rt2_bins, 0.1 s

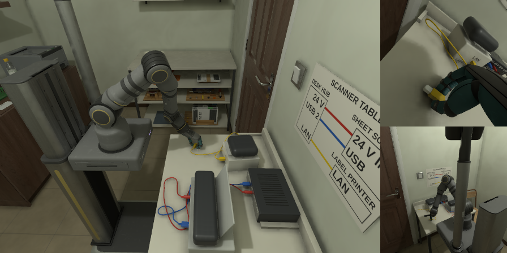R 395 144 794, 5 11 -99, 92 -39 0, 19, tips 13 24 104, 20 55 105, 5 55 105. Base. Camera 409 -645 1494, -4 81 -59, 100 3 -2

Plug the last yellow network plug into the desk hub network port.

0 128 127 133 129 129 128 201 128 129 128 128 126 128 128 126 128 128 128 128
